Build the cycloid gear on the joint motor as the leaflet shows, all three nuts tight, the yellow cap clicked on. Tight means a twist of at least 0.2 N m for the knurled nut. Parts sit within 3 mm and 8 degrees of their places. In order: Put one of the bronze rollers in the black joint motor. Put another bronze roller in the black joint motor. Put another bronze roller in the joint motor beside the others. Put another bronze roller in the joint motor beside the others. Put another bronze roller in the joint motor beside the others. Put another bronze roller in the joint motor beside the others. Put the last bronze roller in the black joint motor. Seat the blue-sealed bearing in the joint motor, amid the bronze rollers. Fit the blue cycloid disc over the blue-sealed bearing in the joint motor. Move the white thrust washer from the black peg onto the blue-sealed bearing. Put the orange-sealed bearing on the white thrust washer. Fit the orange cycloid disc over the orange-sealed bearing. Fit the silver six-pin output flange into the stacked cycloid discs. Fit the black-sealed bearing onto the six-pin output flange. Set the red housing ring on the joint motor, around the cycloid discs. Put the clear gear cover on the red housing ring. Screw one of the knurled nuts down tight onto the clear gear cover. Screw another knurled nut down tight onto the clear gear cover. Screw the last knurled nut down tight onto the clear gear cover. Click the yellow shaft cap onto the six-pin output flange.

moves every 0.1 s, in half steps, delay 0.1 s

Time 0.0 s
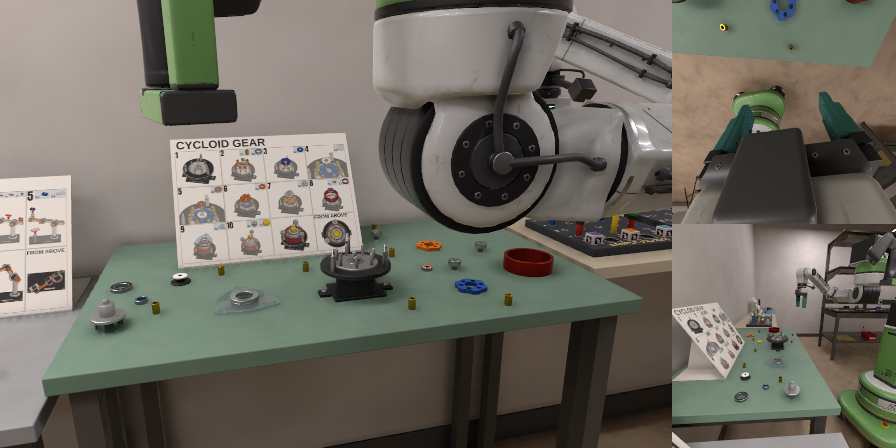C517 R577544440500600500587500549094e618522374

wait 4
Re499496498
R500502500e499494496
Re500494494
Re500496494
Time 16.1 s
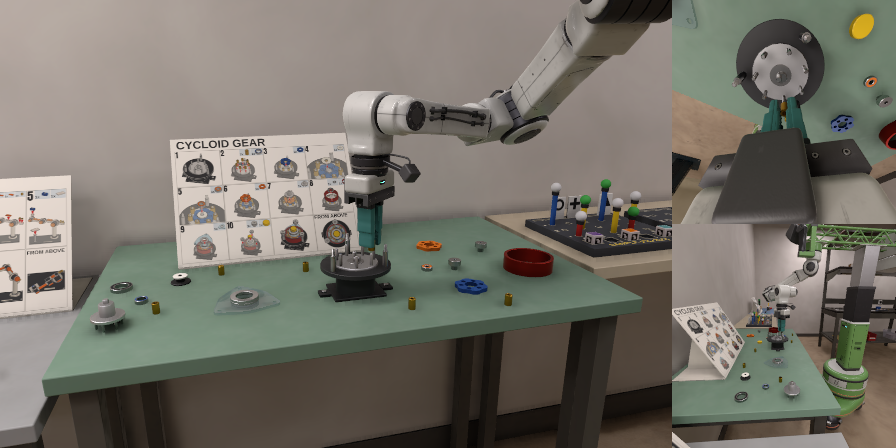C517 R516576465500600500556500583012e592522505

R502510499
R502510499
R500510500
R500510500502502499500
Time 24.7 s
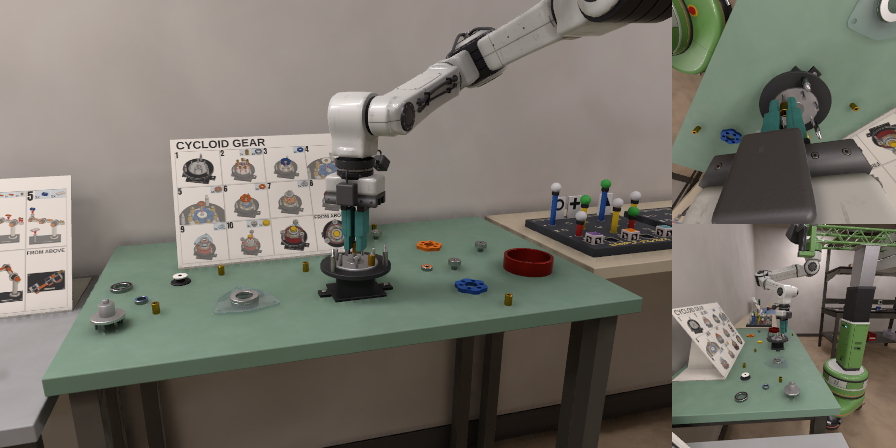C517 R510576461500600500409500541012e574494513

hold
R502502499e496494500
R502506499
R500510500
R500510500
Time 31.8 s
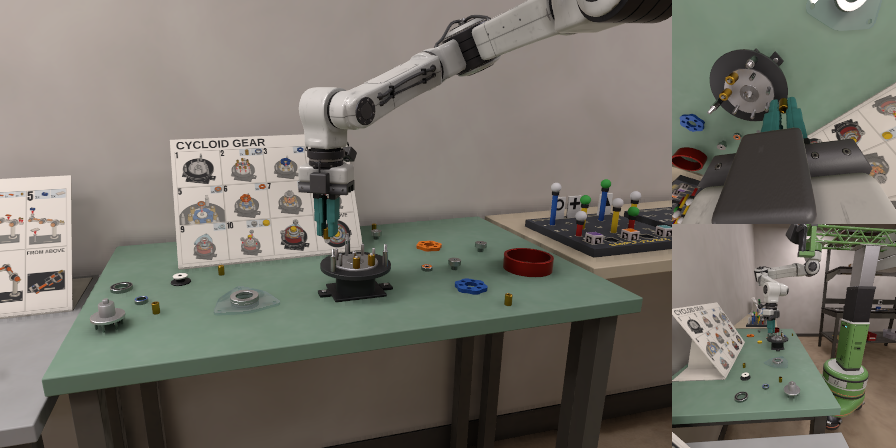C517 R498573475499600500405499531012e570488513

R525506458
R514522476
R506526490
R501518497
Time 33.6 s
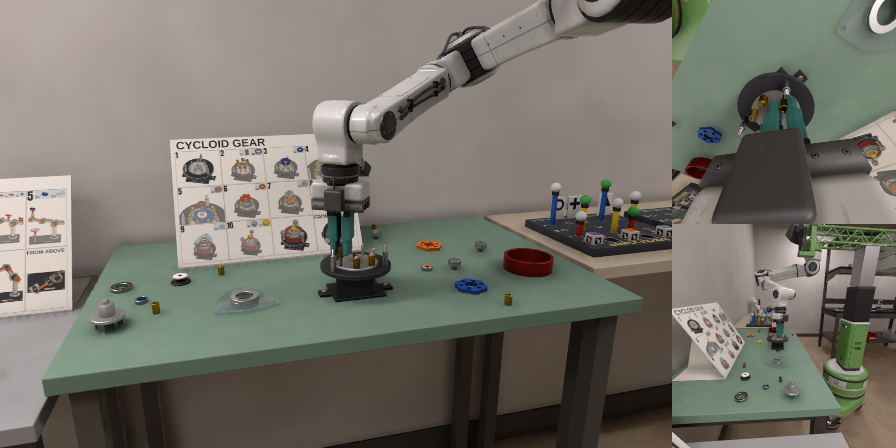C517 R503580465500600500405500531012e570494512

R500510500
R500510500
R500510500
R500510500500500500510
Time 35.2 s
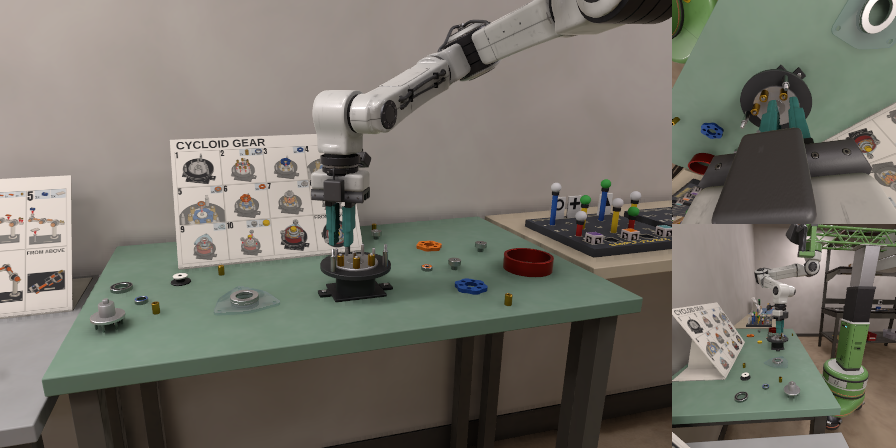C517 R503574465500600500405500532017e570491513

R514472538494530501500e548488516
R518492545492538502500e556504514
R519500546491538505500e560506512
R519504546491538505500e563512510
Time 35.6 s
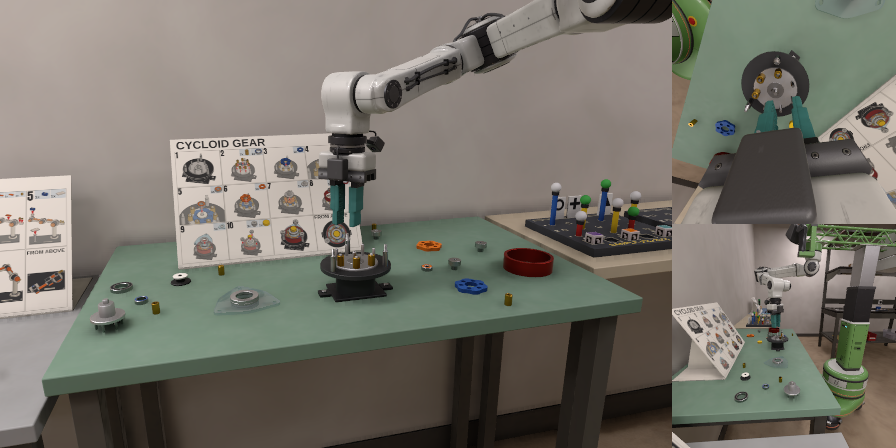C517 R506568473497600496414500551029e579487516

R519504546493538504500
R518504547494538506500
R518504547495538507500
R518504547495538507500
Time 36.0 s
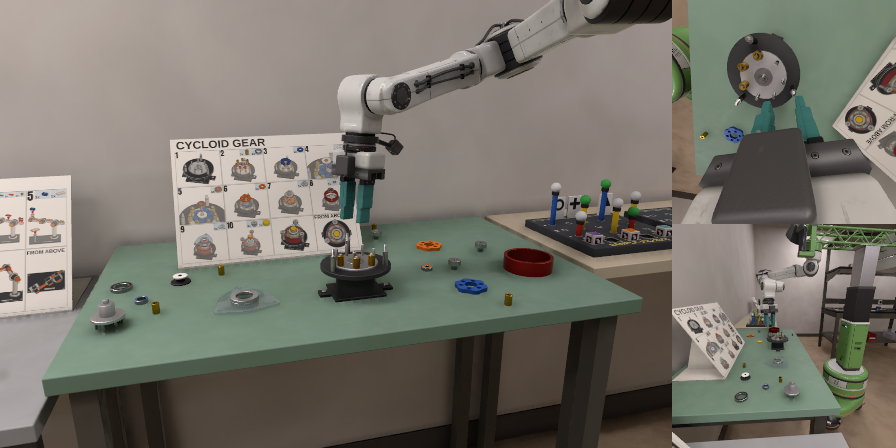C517 R510569483491599492432500573032e592490518

R518504547494538506500
R518502547497538506500
R518502547497538506500
R518504547496538509500e551514492
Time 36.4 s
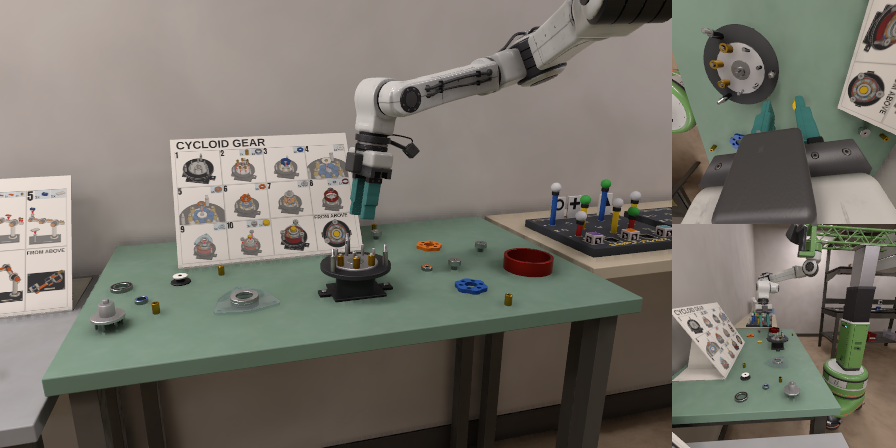C517 R514570493484598492454500589032e604494517

R517504550498540508500
R519504549498538508500
R517502550498538508500
R518504552500538509500
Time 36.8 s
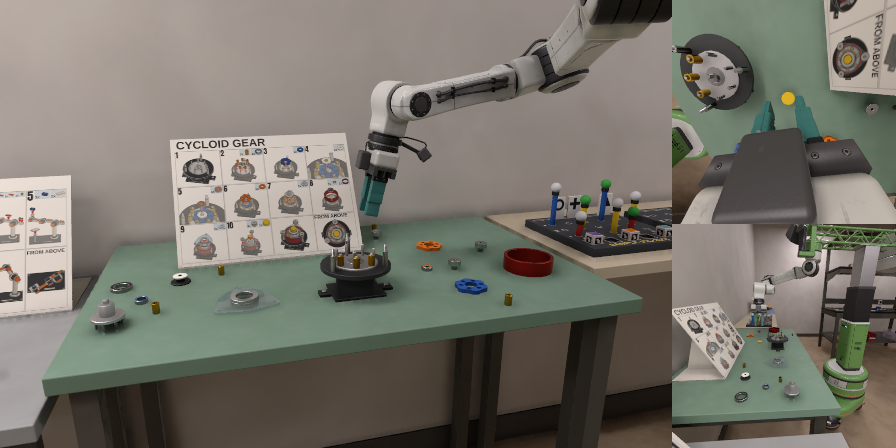C517 R518571503477597495481500598032e614498515

R518506556500538509500
R518510568500538509500
R516516581500538509500e528520484
R514524593501534506500e516518488
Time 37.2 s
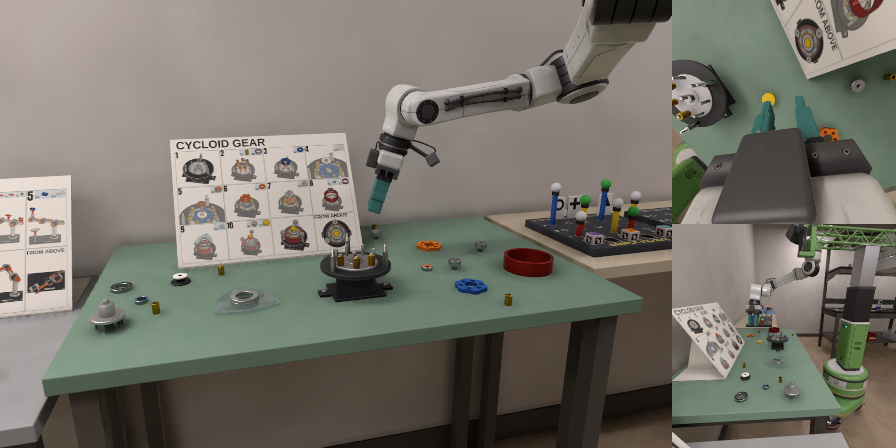C517 R521572517470595502509500600032e623503512

R512530603501530506500e504520491
R510534607501526506500e494520494
R506536609503520505500e484512500
R505538607502516503500e472510504
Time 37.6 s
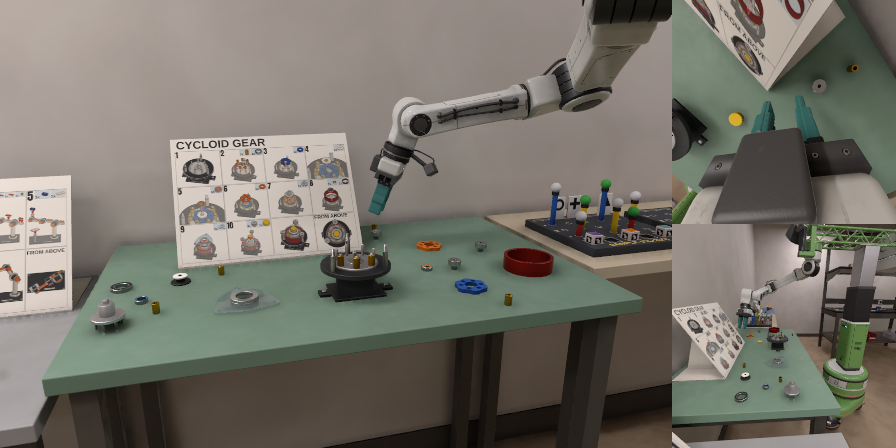C517 R524579539467594509530501595032e624507510

R504538605502516503500e464510505
R503534599504514503500
R502530589504512503500
R502524568501510502500
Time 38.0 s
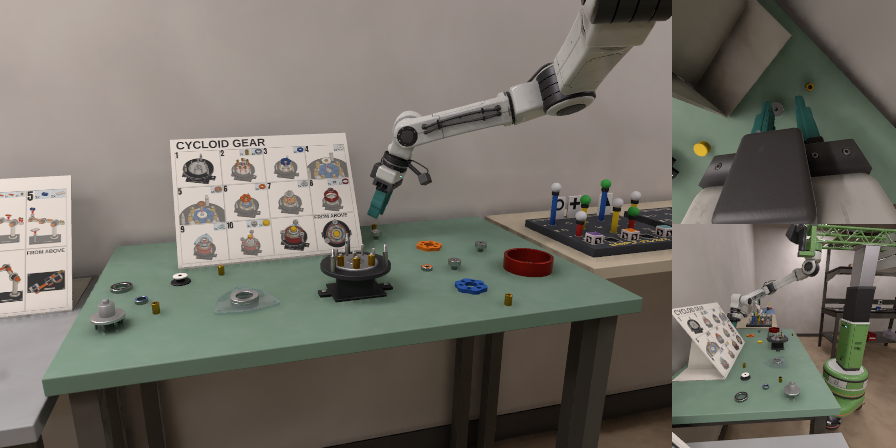C517 R525587560467593514540500592032e617509511

R501514547501508502500
R499506523
hold
hold
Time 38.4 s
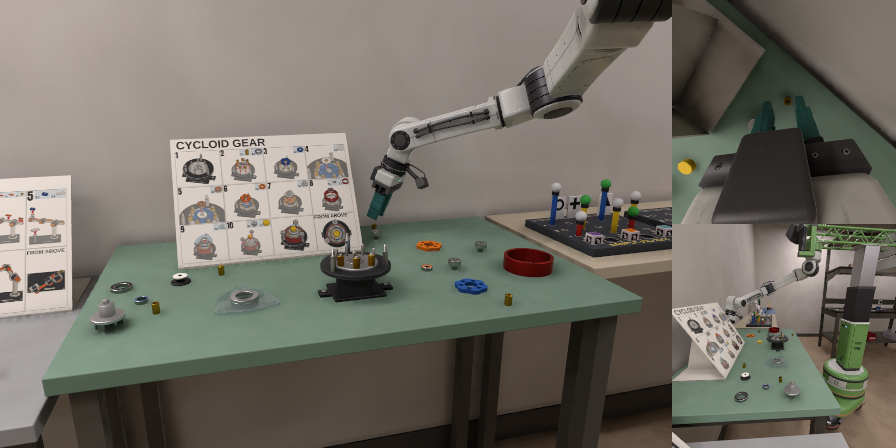C517 R525590569466593516544501590032e611510511

hold
R500514504
R499528507
R498532505
R499528503
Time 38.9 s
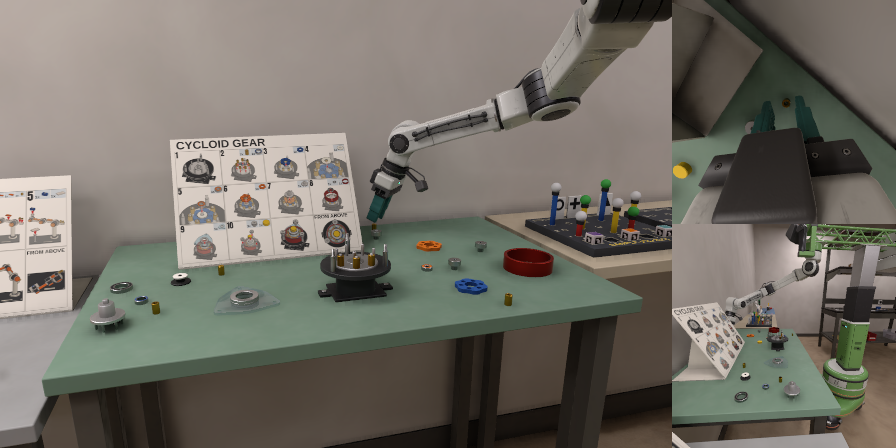C517 R525593570466593516544501590032e610512510

R498524501e490506499
R500522500
R500512500
hold
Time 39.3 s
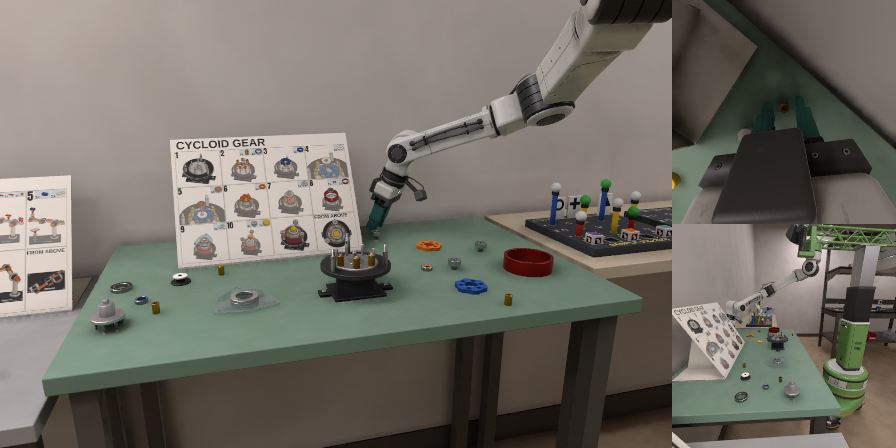C517 R525598570466593516544500590032e607514510

hold
R502500499500500500468
hold
R500500500
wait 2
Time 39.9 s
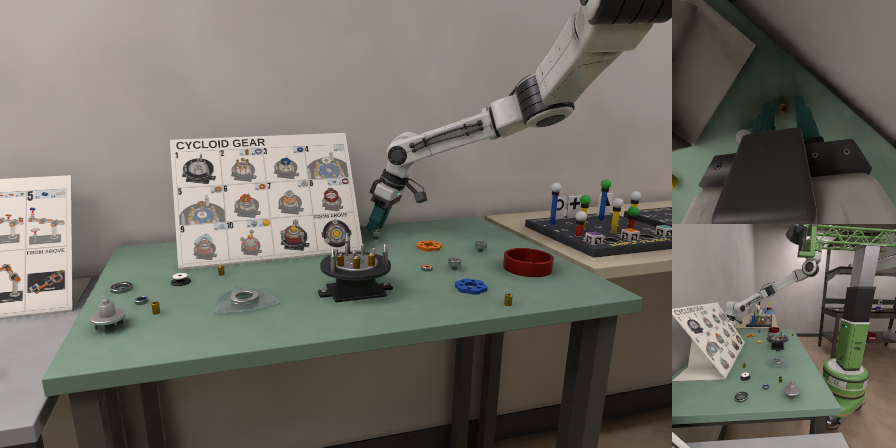C517 R525599570466593516544500590032e607514510

hold
hold
hold
hold
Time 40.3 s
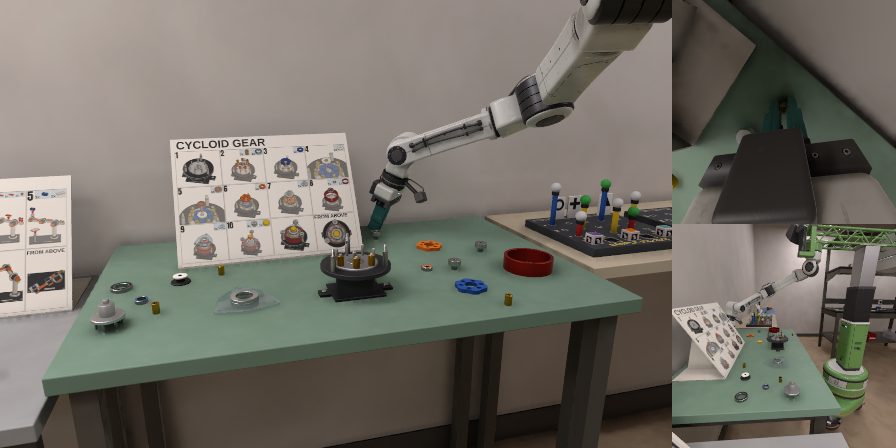C517 R524599570466593516544500590012e607514510

hold
R501474497
R500446491
R497424474500506500500
R495420450500510500500e549472505
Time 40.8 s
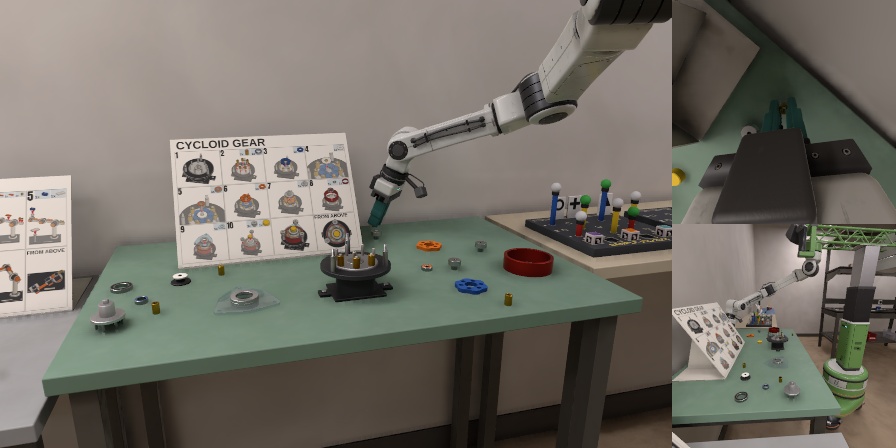C517 R525594569466593516544500590012e609512510

R492440422500516500500e548488496
R491466402500520500500e539512487
R485488389500522500500e527534478
R487498388500522500500e516542475
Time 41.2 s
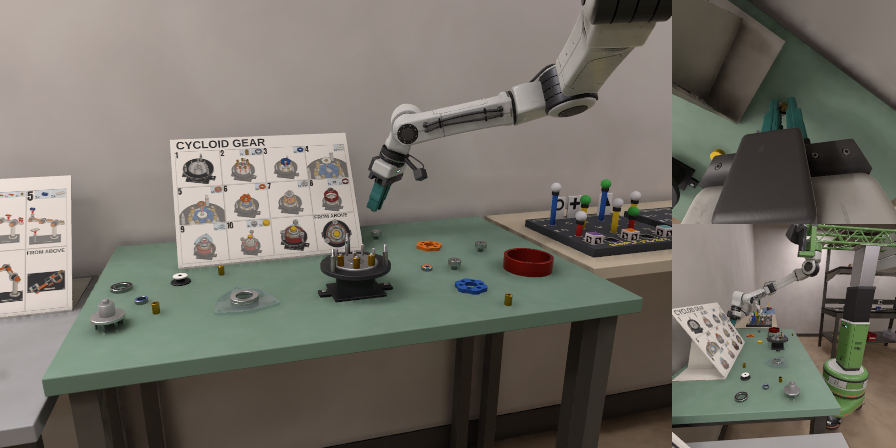C517 R523582554468593520554500584012e619510510

R487506392500520500500e506544474
R489514403500518500500e500546475
R492520424500514500500
R494524448498510501500
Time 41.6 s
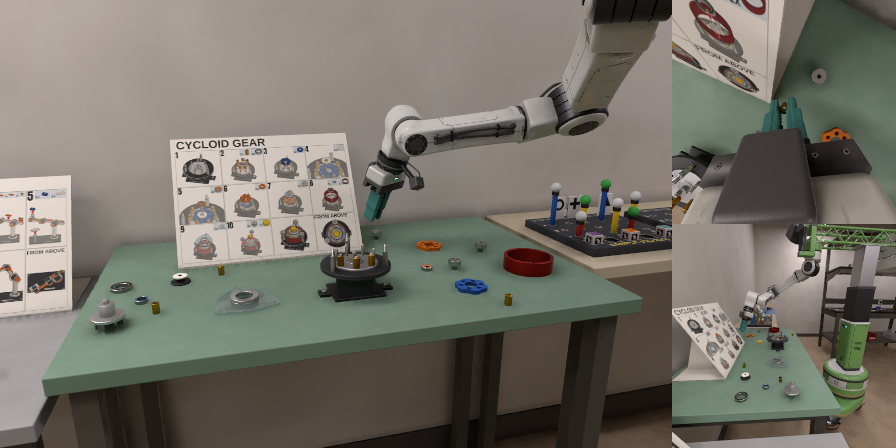C517 R521582532472593525566500575012e621519504

R497524470497506499500
R497524479499504498500
R498524485
R499526487500502500500
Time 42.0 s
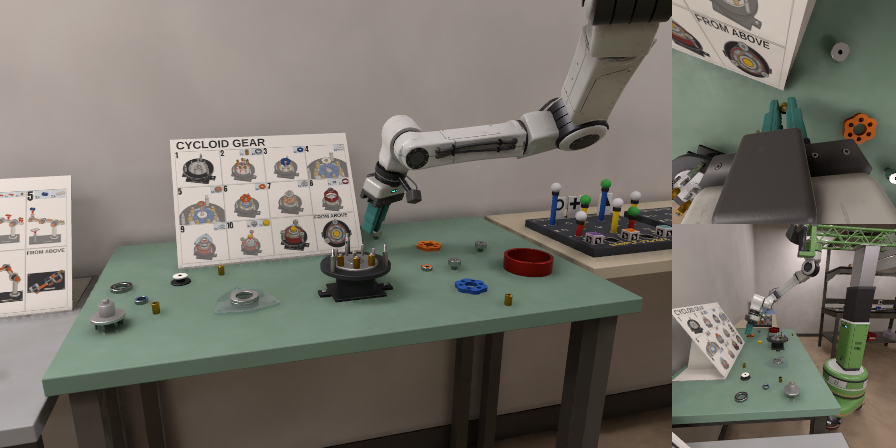C517 R520587524473593526570500571012e620525501

R500526491
R499526494
R500526496e498508492
R500526496501502502500e499508494
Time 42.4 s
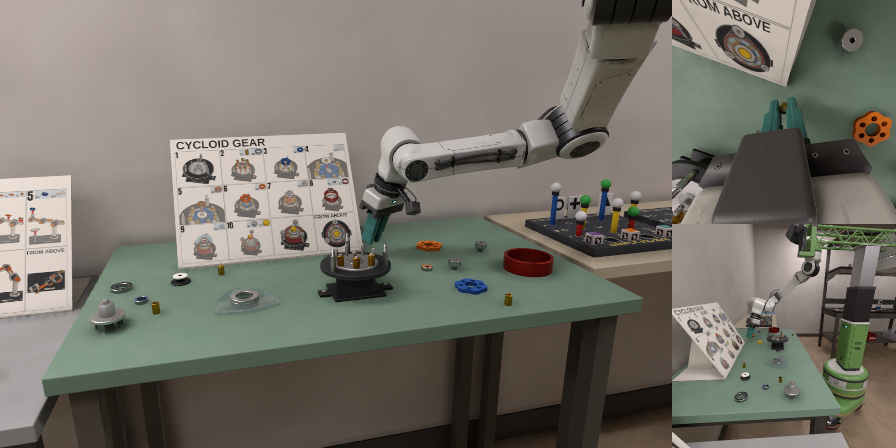C517 R519593522474593526571500571012e619529498

R502526499
R501524497500500500500
R500514500
R500506500500500500510
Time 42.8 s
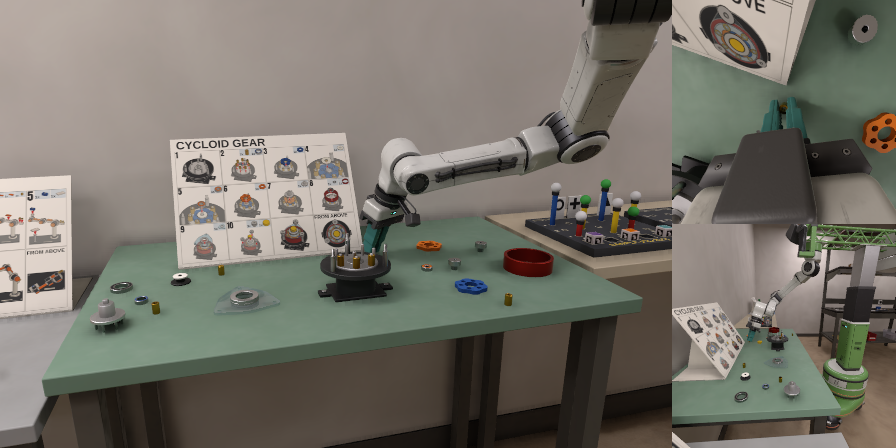C517 R520598522473593526571500570012e619531497

R500500500500500500509
hold
hold
hold
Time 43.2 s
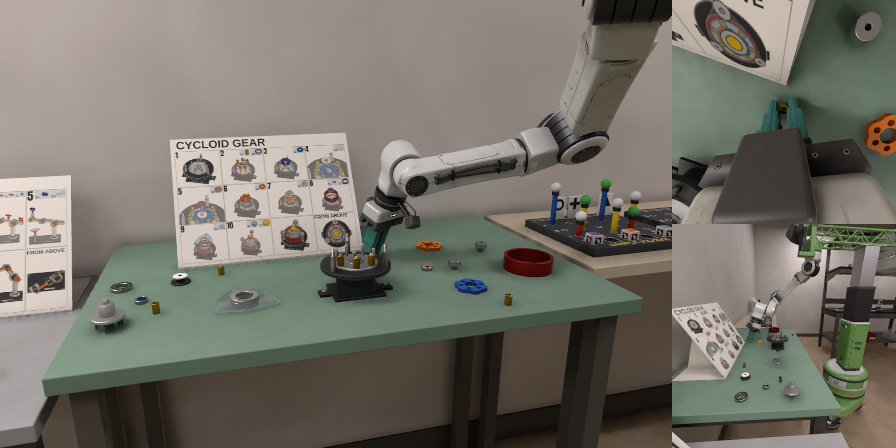C517 R520599522474593526571500570019e619531497

hold
hold
R500498500494500494500
R498498501488500486500
R499498503480500481500
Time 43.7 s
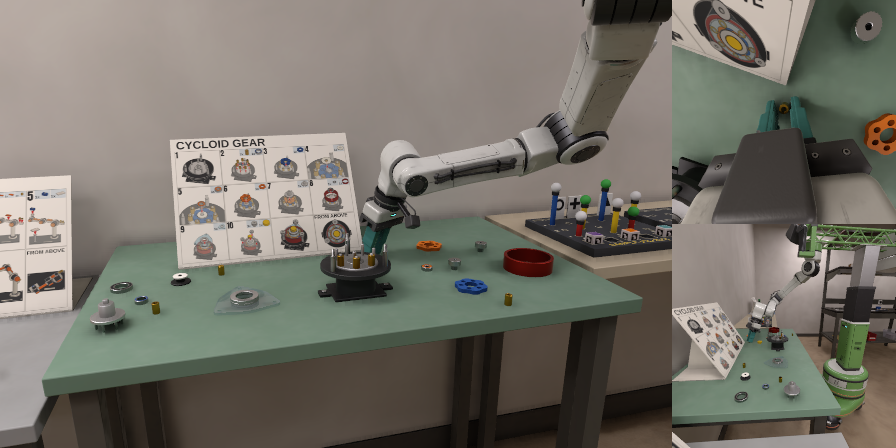C517 R520599522475594525571500570021e618530498

R499498503476500477500
R498498501475500475500
R497500499477500476500
R500500500483500482500
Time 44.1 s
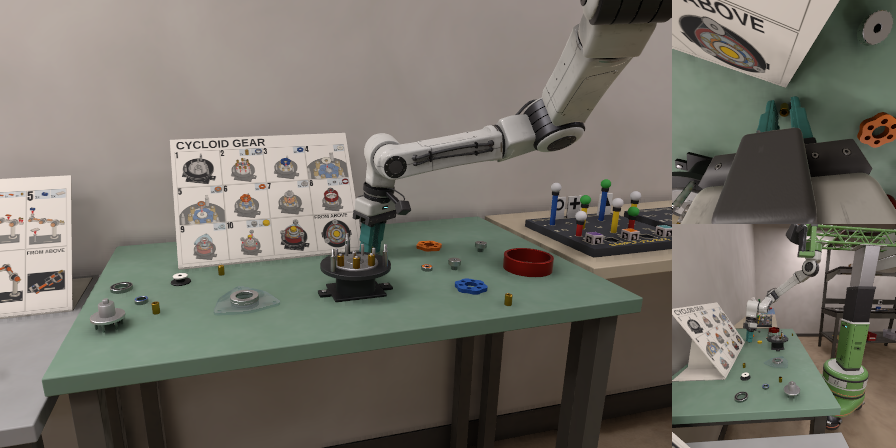C517 R519599522490599510571500570021e608525503

R498500501489500488500
R500500500494500494500
R500500500496500498500
hold
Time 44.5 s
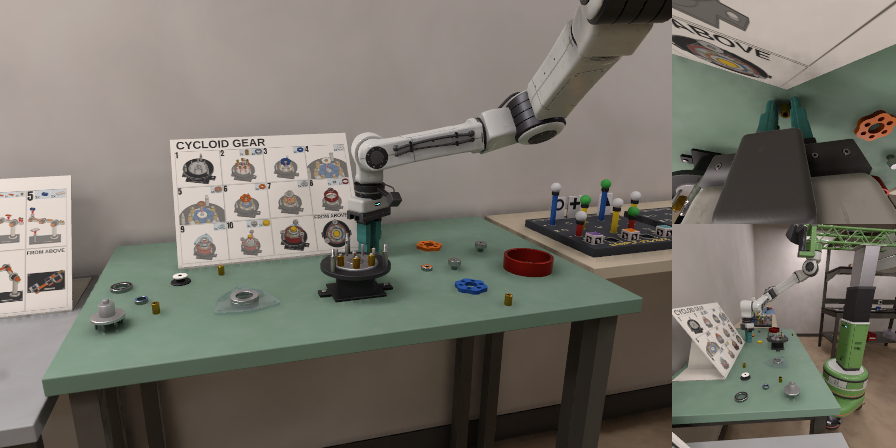C517 R519599522500600500571500570021e601522505

R500500500500500500479
hold
hold
hold
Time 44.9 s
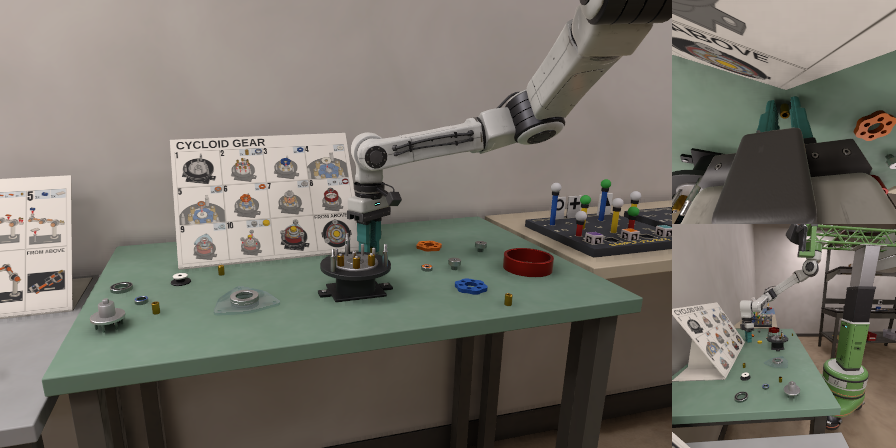C517 R519599522500600500571500570021e601522506

hold
hold
hold
hold
R499474498e503482510
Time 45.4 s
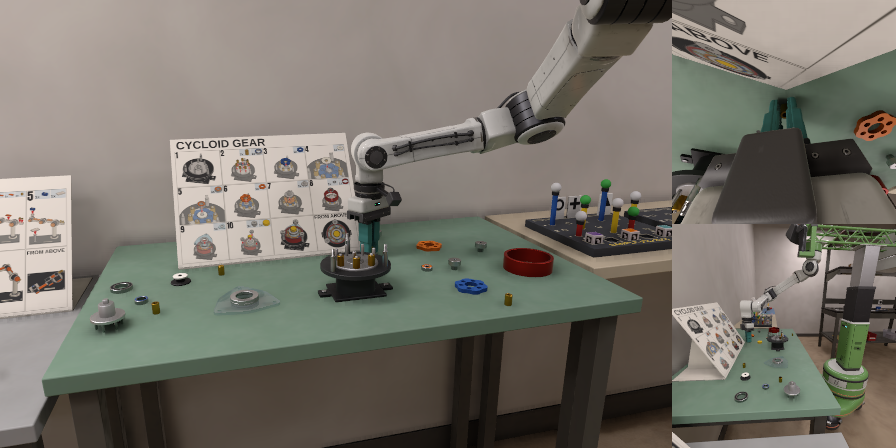C517 R519599522500600500571500570012e601522506

R499444494
R495418482500504500500
R488408466500508500500
R479414443500512500500e491478512
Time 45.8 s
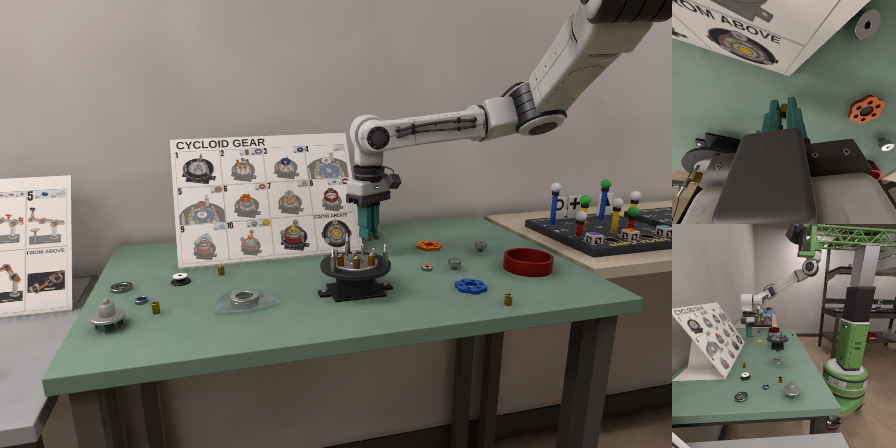C517 R518587519500600500573500569012e603518508

R470432423499516498500e476488507
R465454405499520498500e462504498
R462468395500522500500e456516491
R461476394500522500500e451520486
